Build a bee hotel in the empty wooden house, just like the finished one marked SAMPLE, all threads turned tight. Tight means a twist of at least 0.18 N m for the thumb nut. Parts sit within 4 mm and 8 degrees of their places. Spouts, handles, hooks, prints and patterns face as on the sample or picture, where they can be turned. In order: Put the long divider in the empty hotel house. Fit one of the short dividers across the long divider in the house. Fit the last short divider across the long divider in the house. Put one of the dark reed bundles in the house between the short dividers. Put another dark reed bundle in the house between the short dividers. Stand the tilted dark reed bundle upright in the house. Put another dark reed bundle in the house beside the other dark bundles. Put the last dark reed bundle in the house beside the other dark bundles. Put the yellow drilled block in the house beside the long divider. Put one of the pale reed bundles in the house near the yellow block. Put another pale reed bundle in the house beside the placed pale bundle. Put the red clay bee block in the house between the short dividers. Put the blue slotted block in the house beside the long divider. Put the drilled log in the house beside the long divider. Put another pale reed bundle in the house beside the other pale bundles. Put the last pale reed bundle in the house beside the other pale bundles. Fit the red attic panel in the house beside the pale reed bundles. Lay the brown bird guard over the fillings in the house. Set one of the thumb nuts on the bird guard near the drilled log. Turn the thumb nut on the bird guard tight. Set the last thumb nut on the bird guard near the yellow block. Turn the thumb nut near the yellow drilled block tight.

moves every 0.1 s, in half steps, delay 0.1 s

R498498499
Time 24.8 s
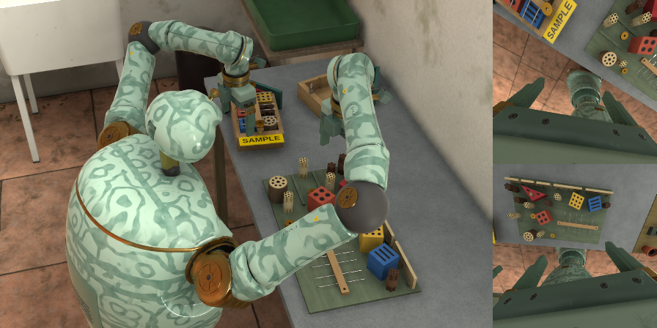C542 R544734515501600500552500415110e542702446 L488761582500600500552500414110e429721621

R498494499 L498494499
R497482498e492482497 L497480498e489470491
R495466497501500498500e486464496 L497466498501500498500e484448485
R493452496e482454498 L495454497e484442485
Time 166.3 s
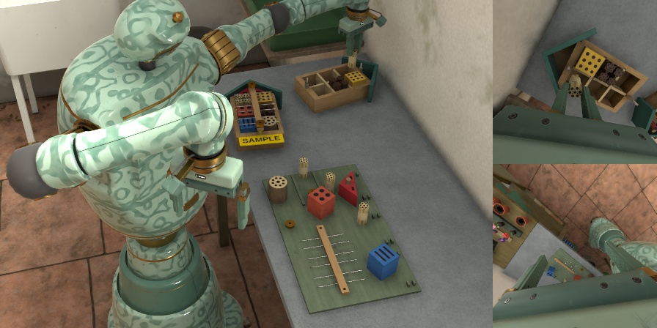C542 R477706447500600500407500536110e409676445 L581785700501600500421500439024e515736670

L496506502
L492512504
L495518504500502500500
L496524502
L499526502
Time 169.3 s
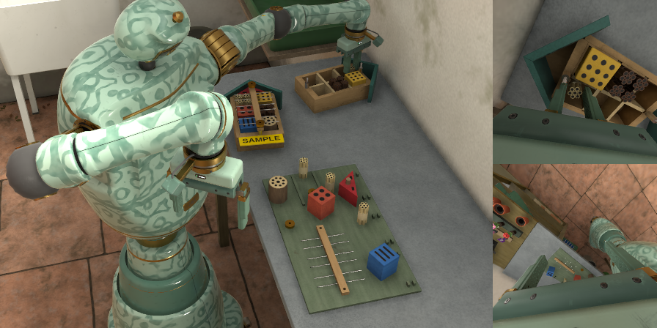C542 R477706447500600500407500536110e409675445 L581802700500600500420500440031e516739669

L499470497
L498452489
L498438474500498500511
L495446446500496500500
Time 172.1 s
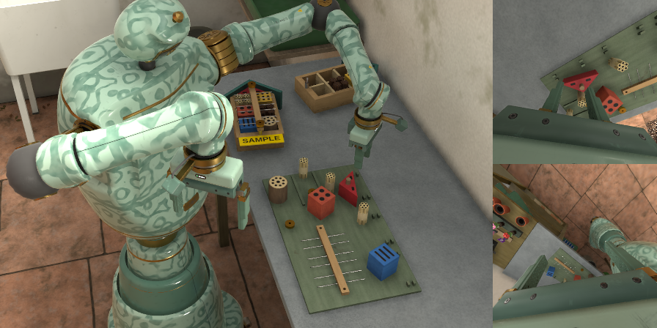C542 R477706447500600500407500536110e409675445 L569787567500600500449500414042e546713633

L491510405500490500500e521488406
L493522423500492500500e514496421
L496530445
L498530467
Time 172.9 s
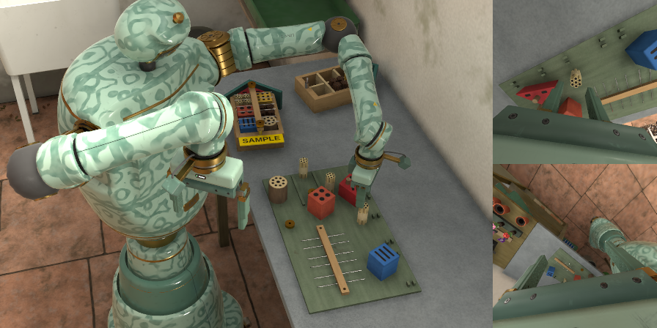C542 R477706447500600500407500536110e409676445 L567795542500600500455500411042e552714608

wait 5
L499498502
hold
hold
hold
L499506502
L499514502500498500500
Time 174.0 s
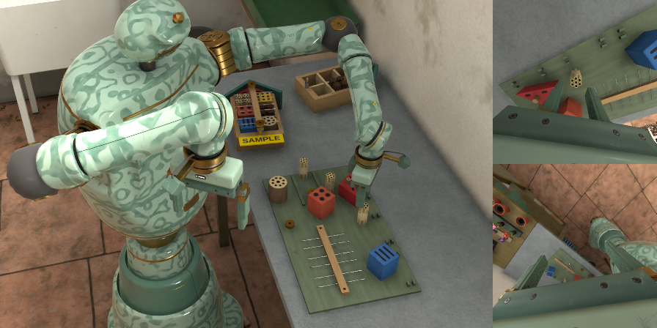C542 R477706447500600500407500536110e409676445 L567795543500600500455500411042e552713609

L500522500
L498524499
L497522501
L499516502
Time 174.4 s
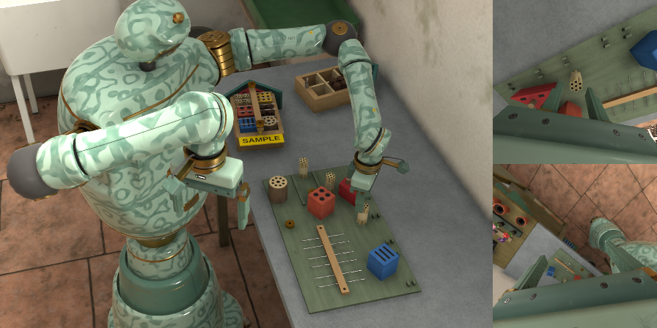C542 R477706447500600500407500536110e409676445 L566800543500600500456500410042e552716608

L499508502
hold
hold
L500498500500500500478
hold
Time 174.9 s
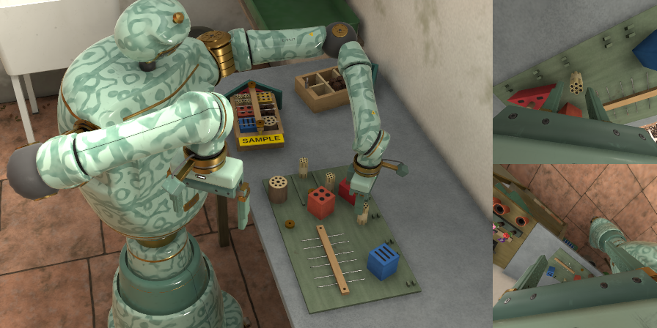C542 R477706447500600500407500536110e409676445 L566802543500600500456500410042e553717608

hold
hold
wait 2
L500488500
L500472500
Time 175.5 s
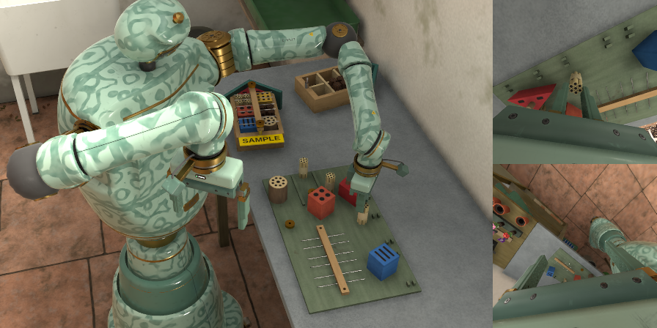C542 R477706447500600500407500536110e409676445 L567802543500600500456500410024e553717608

L497450501
L499432502
L499422502
L500420507
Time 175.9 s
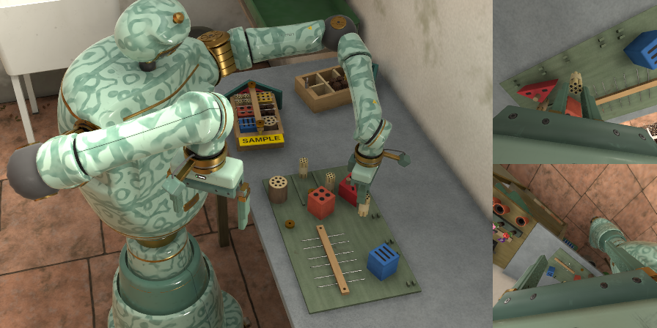C542 R477706447500600500407500536110e409676445 L566792543500600500456500410024e552712610

L500424529
L501430556499498502500
L504452582
L503474598
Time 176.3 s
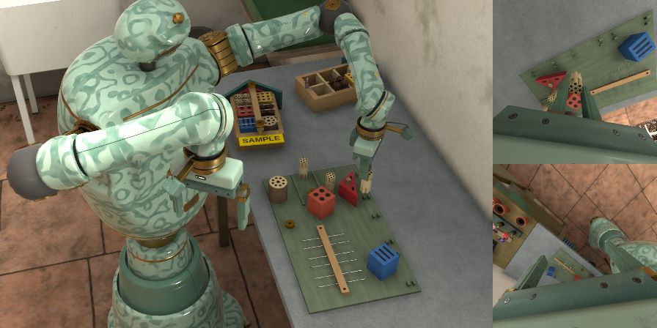C542 R477706447500600500407500536110e409676445 L567775549500600499456499410024e549705619

L504490603e470510593
L503498605502498501500
L503502605
L503502605e458550585
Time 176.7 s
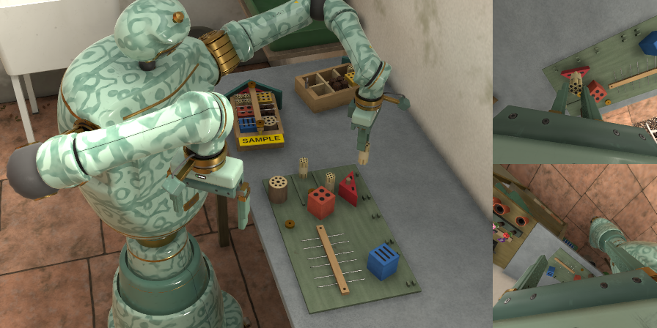C542 R477706447500600500407500536110e409675445 L568771571500600498457499410024e543707639

L503502605503498499500
L503502608
L504502606
L503502605
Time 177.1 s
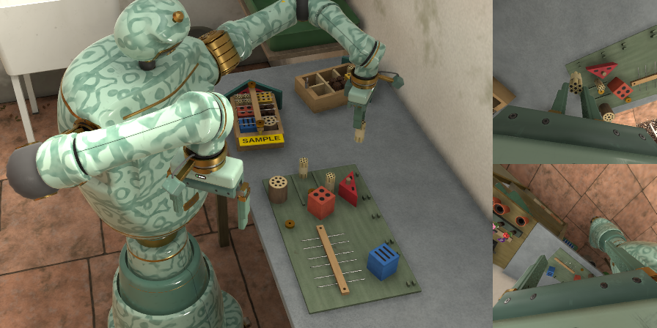C542 R477706447500600500407500536110e409675445 L569771594500600499458499409024e532718657

L503502605502498501500
L504502606
L504502606e449550531
L504502606503498499500e453548524
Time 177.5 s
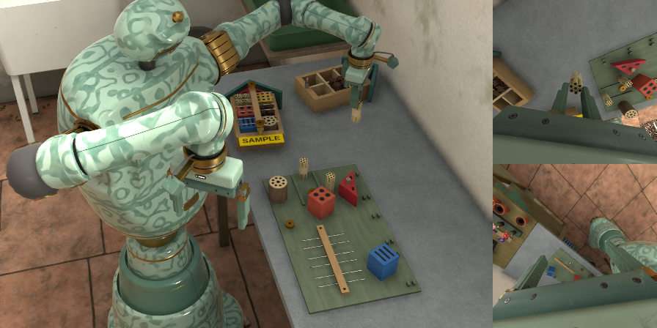C542 R477706447500600500407500536110e409675445 L570771616500600499459499409024e519728668

L504502606
L504500606
L503500608502498501500
L503502608
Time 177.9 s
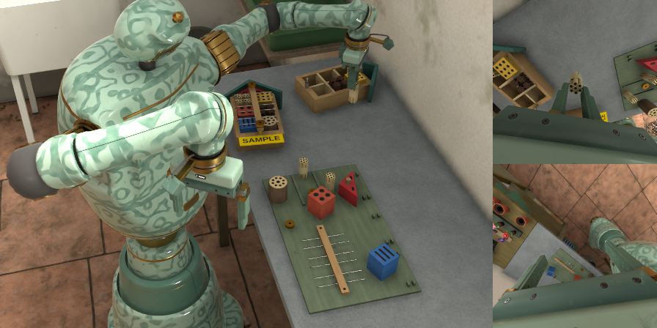C542 R477706447500600500407500536110e409676445 L571772639500600499459499409024e509736673

L503502608
L504500606503498499500
L504500606
L503500608503498499500
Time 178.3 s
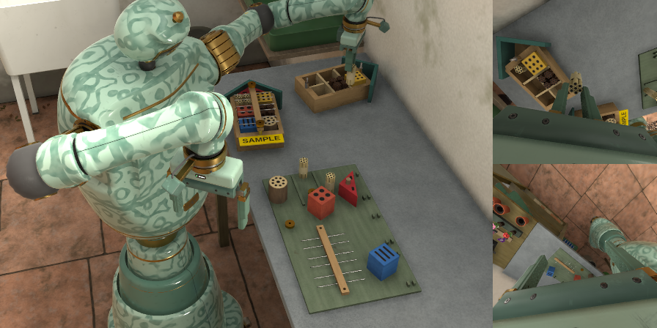C542 R477706447500600500407500536110e409676445 L572772662500600499460499408024e504739675

L503502608
L504506603
L503516590503498499500
L503526576
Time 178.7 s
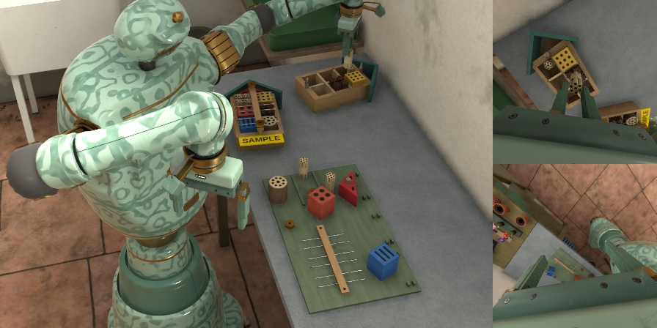C542 R477706447500600500407500536110e409676445 L573772685500600498461499408024e504739675

L501538556
L501544539e507516493
L500540522e502518494
L499530509e499514497
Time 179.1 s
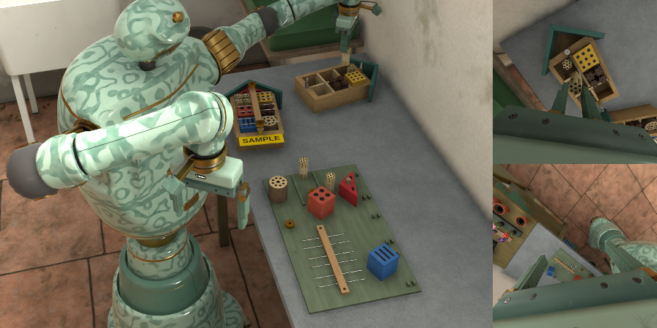C542 R477706447500600500407500536110e409676445 L573780697500600499462499408024e507741673

L499516502
hold
hold
hold
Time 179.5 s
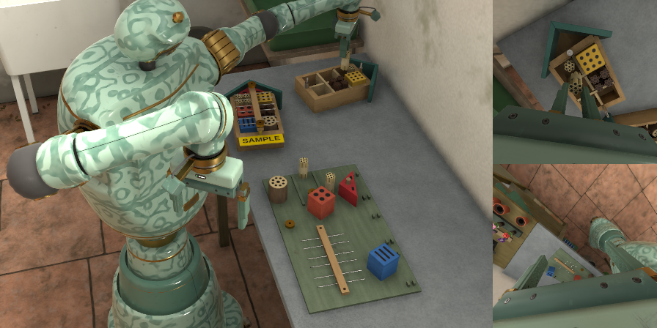C542 R477706447500600500407500536110e409676445 L573784698501600500462500408024e507743673

hold
L499502502
L496506502500504500500
L495508504
L498508503
L500510500
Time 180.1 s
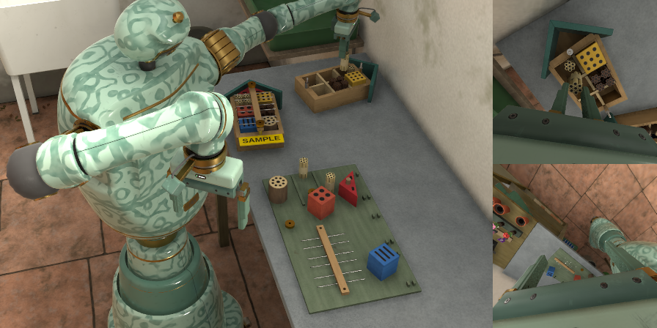C542 R477706447500600500407500536110e409676445 L573786699501600500460500408024e506744673

L502510501
L502510501
L500508500
L500510500
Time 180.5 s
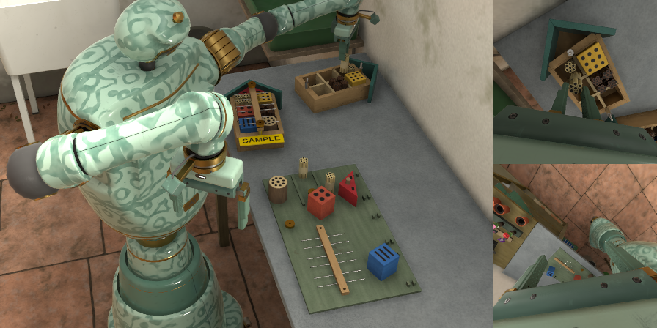C542 R477706447500600500407500536110e409676445 L573788699500600500460500408024e506744673

L500510500
L500508500
L500508500
L498510499
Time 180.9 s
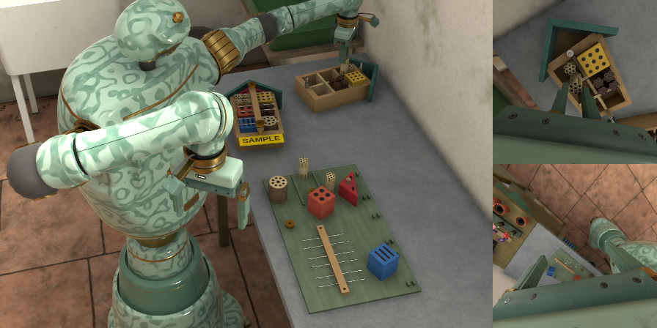C542 R477706447500600500407500536110e409676445 L573790699501600500460500408024e506745672

L498510499
L500510500
L500510500
L498508499
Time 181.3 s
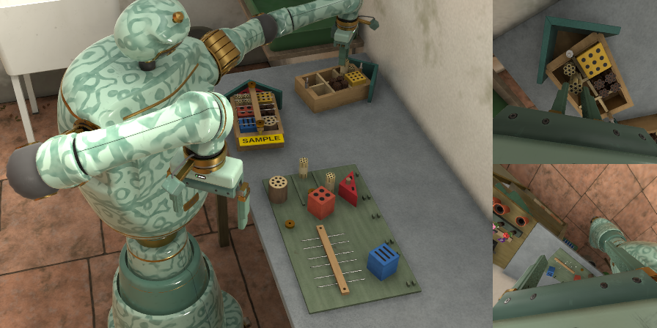C542 R477706447500600500407500536110e409676445 L573793699500600500460500408024e506746672

L498508499
L499510497
L499510497e502510497
L500510500
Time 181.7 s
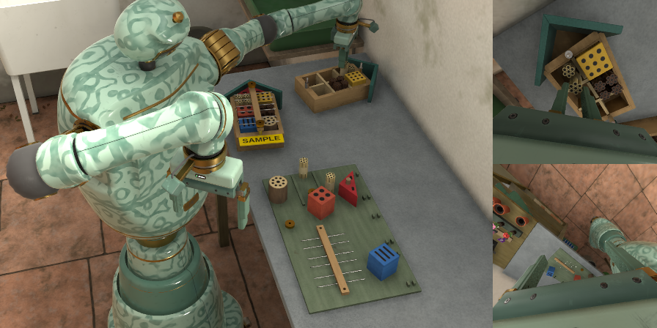C542 R477706447500600500407500536110e409676445 L573795698501600500460500408024e506746672

L500508500
L500508500
L498510499
L498510499
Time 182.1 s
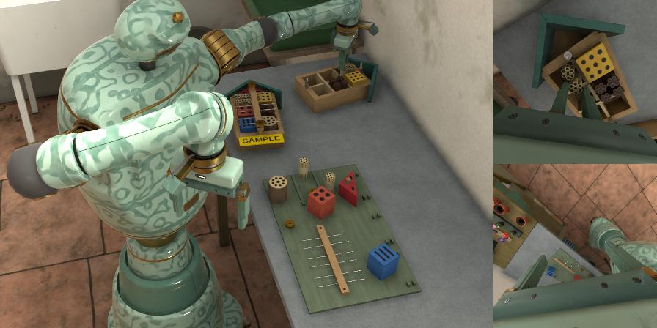C542 R477706447500600500407500536110e409676445 L574797698501600500460500408024e506748672

L500510500
L499510502
L499508502
L498508499
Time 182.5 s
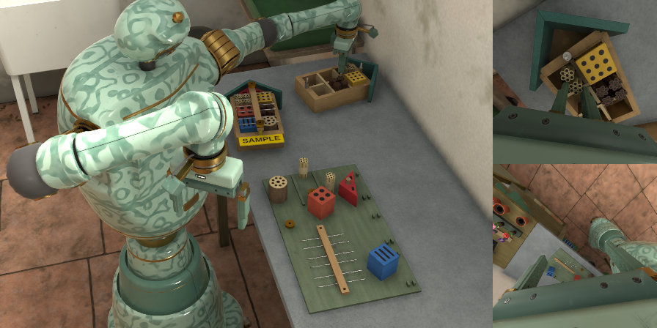C542 R477706447500600500407500536110e409676445 L574799698501600500460500408024e506748671

L498510499
L500508500
hold
hold
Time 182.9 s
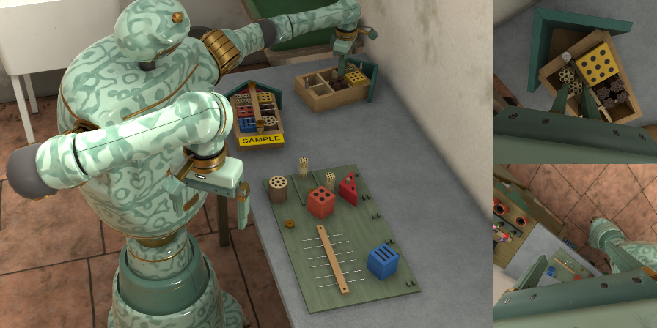C542 R477706447500600500407500536110e409676445 L573801698501600500460500408024e506749671

L500500500
hold
hold
hold
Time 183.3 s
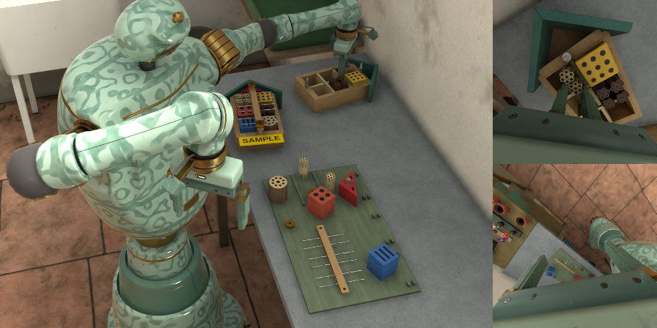C542 R477706447500600500407500536110e409676445 L574801698501600500460500408024e506749671

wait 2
L499500502500500500510
L497500501500500500505
hold
L500500500
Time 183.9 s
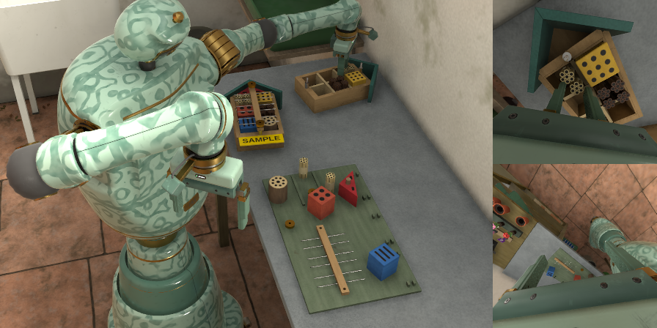C542 R477706447500600500407500536110e409676445 L573801698501600500460500408032e506749671

hold
hold
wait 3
Le499492504
Le495474511
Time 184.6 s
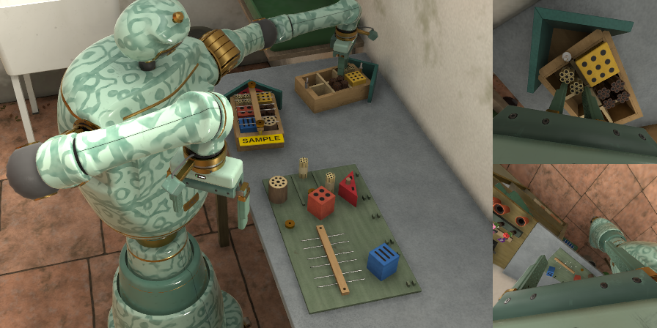C542 R477706447500600500407500536110e409676445 L573801698501600500460500408029e506749671

Le496464514
L499498502e497462512
Le499460512
Le503462509
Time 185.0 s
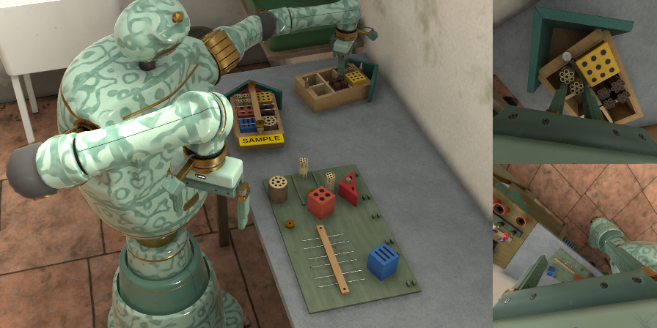C542 R477706447500600500407500536110e409675445 L573801698500600500460500408029e505742674

L498498499e504466508
Le501466506
L499498502e505466503
Le506466502
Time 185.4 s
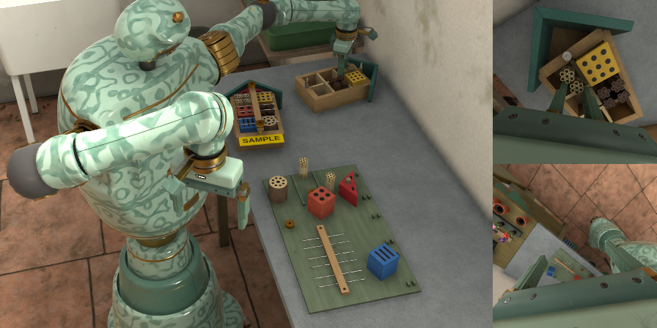C542 R477706447500600500407500536110e409675445 L573801698500600500460500408029e505734675

L499498502e506470502
Le511472498
Re500500500 Le509472497
L499498502e511468495
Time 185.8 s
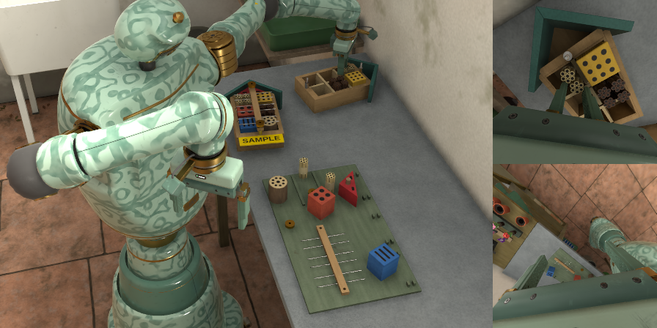C542 R477706447500600500407500536110e409676445 L574801698500600500460500408029e507728675

Le512476496
Le508480496
hold
hold
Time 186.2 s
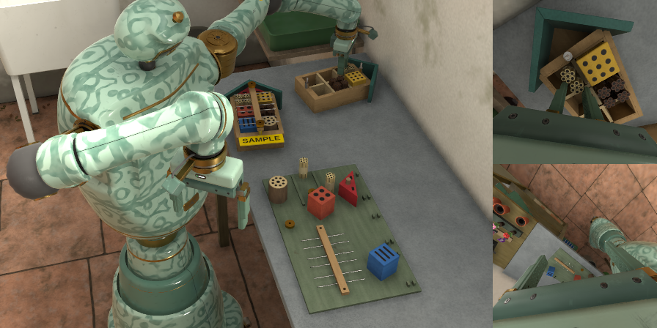C542 R477706447500600500407500536110e409675445 L574801698500600500460500408029e509722674

hold
L499486502
L498470499
L496452485
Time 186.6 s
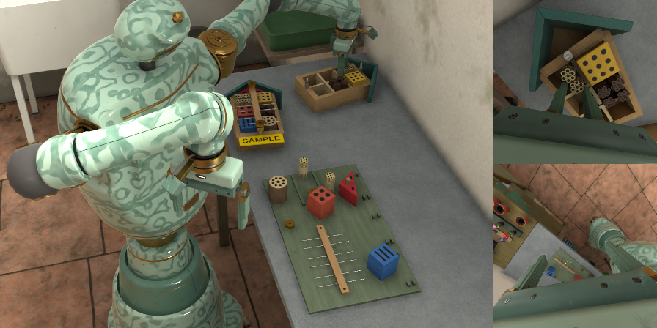C542 R477706447500600500407500536110e409676445 L574800698501600500460500408029e509721675

L492438468500502500539
L486446441500506500500
L480466415500508500500
L477484401499510502500
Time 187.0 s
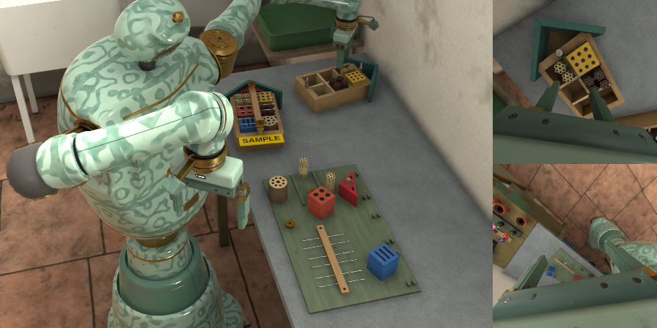C542 R477706447500600500407500536110e409676445 L572789691501600500458500409068e502717677

L475496397499510502500e479490506
L476500395499510502500e486492503
L476500395497510501500e494494501
L476502395497510501500e500498500
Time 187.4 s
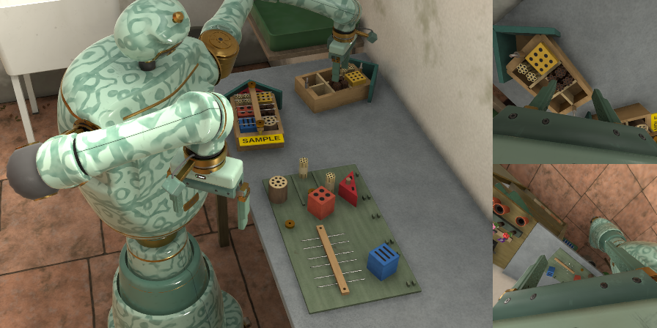C542 R477706447500600500407500536110e409676445 L567787669501600501451501413068e497713679

L476502395497510501500
L476500395499510502500
L476500395499510502500
L476502395499510502500
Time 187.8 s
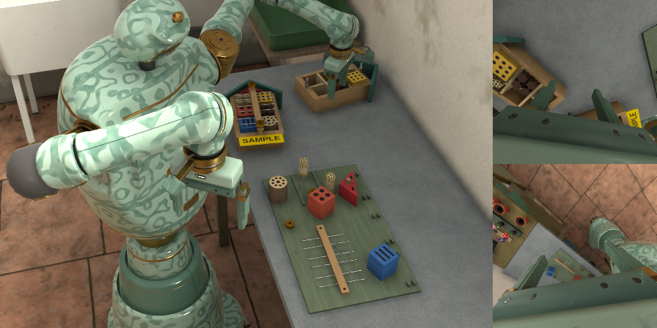C542 R477706447500600500407500536110e409676445 L561787646501600501445501416068e499712678

L475502397497510501500e537516488
L476500395497510501500
L476500398500510500500
L476500398500510500500
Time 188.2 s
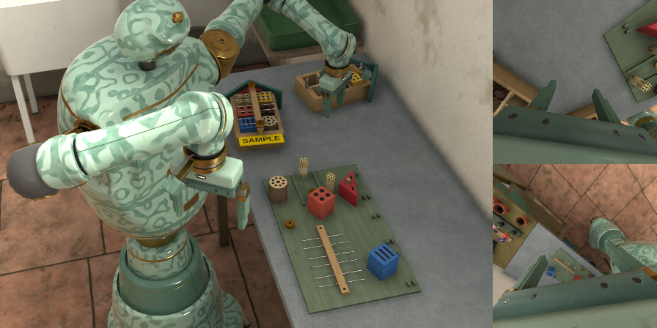C542 R477706447500600500407500536110e409676445 L556787623500600500439500421068e507714675

L476500398499508502500
L476500398499508502500
L476500398498510499500
L476500395498510499500
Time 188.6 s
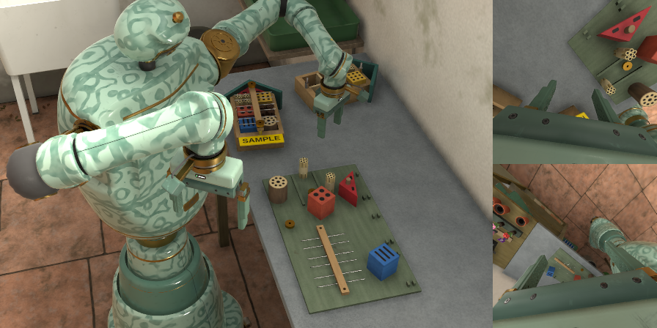C542 R477706447500600500407500536110e409676445 L551787601500600500434500425068e522721666

L477500396499510502500
L476500398499510502500e567538417
L476500398498510499500
L476506402498510499500
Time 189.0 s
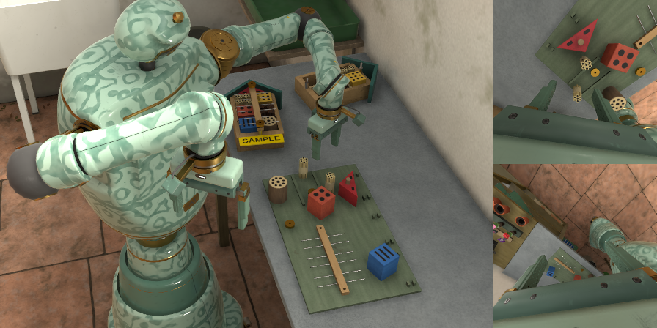C542 R477706447500600500407500536110e409676445 L545787578500600500428500431068e537731650

L477512411500510500500
L483520429500508500500
L488528446
L493532471
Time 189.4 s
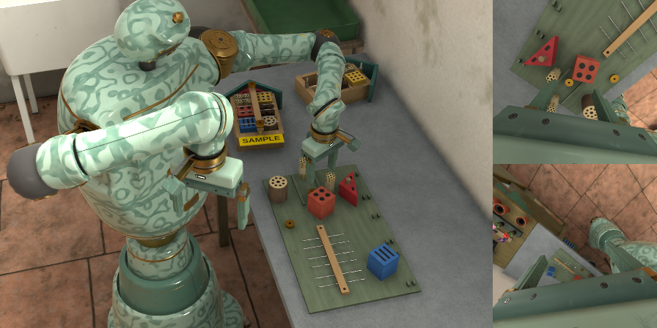C542 R477706447500600500407500536110e409676445 L541790558500600501423500436068e547738631

L497528491
L498516499
hold
hold
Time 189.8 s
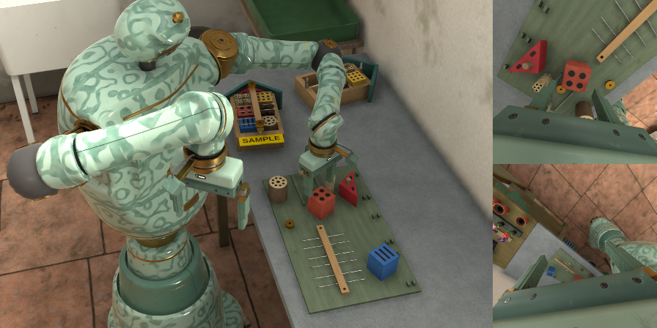C542 R477706447500600500407500536110e409676445 L540796554500600500423500436068e547741627

hold
hold
L500506500
L500516500
L500524500
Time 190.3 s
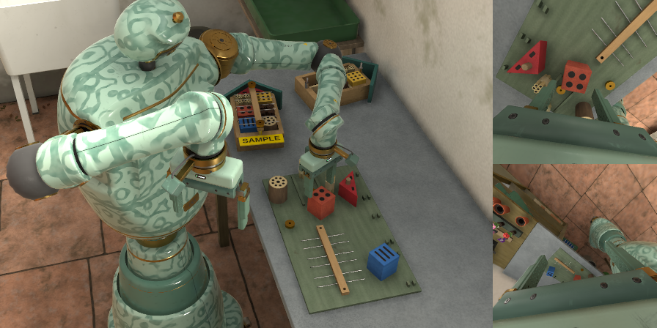C542 R477706447500600500407500536110e409676445 L540797554500600500423500436068e547742627

L500526500
L499524502
L499518502
L500510500
